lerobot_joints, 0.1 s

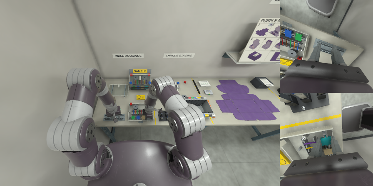R joints -19 41 39 89 -2 12 -69, 396 -72 33, 0 -1 -100, -100 -1 0, 32. L joints -1 18 42 108 1 12 12, 354 183 119, -1 0 -100, -20 98 0, 37. Torso joints 797. Base. Head 0 52. Camera 18 1 846, 62 0 -78, 0 -100 0
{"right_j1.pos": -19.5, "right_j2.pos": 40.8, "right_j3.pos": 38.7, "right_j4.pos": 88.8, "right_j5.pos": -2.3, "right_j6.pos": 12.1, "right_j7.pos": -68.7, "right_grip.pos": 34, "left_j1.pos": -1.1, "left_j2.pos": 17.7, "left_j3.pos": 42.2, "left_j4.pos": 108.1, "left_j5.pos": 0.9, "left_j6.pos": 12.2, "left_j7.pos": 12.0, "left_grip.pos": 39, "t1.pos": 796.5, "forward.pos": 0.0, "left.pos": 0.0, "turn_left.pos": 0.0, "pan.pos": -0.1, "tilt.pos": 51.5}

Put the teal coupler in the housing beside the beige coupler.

{"right_j1.pos": -19.4, "right_j2.pos": 40.9, "right_j3.pos": 38.7, "right_j4.pos": 88.8, "right_j5.pos": -2.4, "right_j6.pos": 12.0, "right_j7.pos": -68.7, "right_grip.pos": 21, "left_j1.pos": -1.1, "left_j2.pos": 17.8, "left_j3.pos": 42.2, "left_j4.pos": 108.0, "left_j5.pos": 0.9, "left_j6.pos": 12.3, "left_j7.pos": 12.0, "left_grip.pos": 39, "t1.pos": 796.3, "forward.pos": 0.1, "left.pos": 0.0, "turn_left.pos": 0.0, "pan.pos": -0.1, "tilt.pos": 51.5}
